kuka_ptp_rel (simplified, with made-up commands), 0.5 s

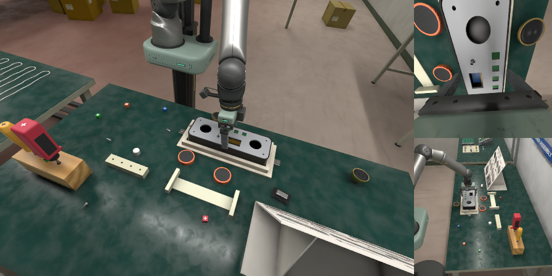R joints -69 52 -34 93 48 44 102, 432 438 65, 0 14 -99, -100 1 0, 107. Torso joints 543. Base. Camera 888 486 550, -63 -18 -76, -34 94 6

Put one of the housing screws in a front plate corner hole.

PTP_REL {A1 0.06, A2 -3.64, A3 -1.61, A4 3.85, A5 -1.52, A6 0.64, A7 -0.13}
